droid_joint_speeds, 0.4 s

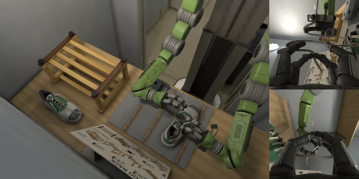R joints 6 -5 35 52 142 -121 -56, 477 9 194, -1 98 20, 0 -20 98, 0, tips 18 -3 143, 18 8 143, -18 31 147, -18 -38 147. L joints 12 14 28 34 145 -130 -56, 543 45 192, 1 -98 20, 0 -20 -98, 53, tips 18 38 147, 18 -31 147, -18 -6 143, -18 6 143. Torso joints 753. Base. Camera 878 60 1024, -38 -31 -87, -57 82 -4

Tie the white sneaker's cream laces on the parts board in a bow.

[0.00, 0.01, -0.01, -0.01, 0.01, 0.00, -0.01, 1.00, 0.000, 0.000, 0.000, 0.000, 0.000, 0.000, 0.000, 0.000, 0.000, 0.000, 0.000, 0.000, 0.00, 0.02, -0.01, -0.01, 0.00, 0.00, -0.01, 0.58, 0.000, 0.000, 0.000, 0.000, 0.000, 0.000, 0.000, 0.000, 0.000, 0.000, 0.000, 0.000, 0.000, 0.000, 0.000, 0.000]
